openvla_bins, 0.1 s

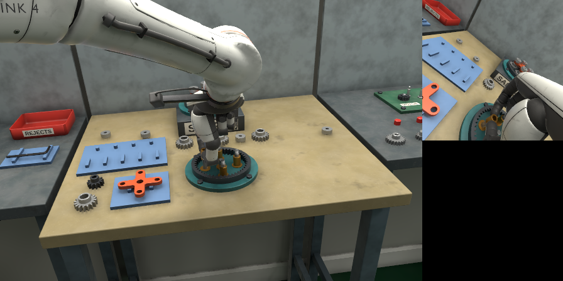R -9 35 786, 5 85 53, -20 -51 84, 1, tips 25 50 154, 26 81 157, 9 64 90, -14 60 80, -31 59 73. Base. Camera 1289, -6 -88 -47

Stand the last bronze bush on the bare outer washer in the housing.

128 129 129 128 128 128 0 128 128 128 128 128 128 128 128 128 128 128 128 128 128 128 128 128 128
